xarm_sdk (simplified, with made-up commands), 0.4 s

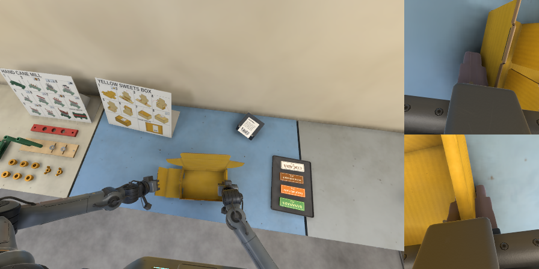R 291 -114 23, 32 1 -95, 5 -100 0, 14. L 275 233 38, 36 -39 -85, 6 -90 43, 0. Base. Camera 216 6 945, 36 4 -93, 10 -99 0
right.set_servo_cartesian([291.4, -113.7, 23.5, 179.9, -19.0, 2.7])
right.set_gripper_position(122)
left.set_servo_cartesian([274.7, 232.7, 37.6, 152.9, -17.6, 12.7])
left.set_gripper_position(0)
base.move(0.0, 0.0, 0.0)

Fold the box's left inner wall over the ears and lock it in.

right.set_servo_cartesian([290.9, -111.0, 19.4, 180.1, -19.9, 2.6])
right.set_gripper_position(78)
left.set_servo_cartesian([276.3, 200.7, 84.8, 168.1, -19.4, 7.9])
left.set_gripper_position(1)
base.move(0.0, 0.1, 0.0)
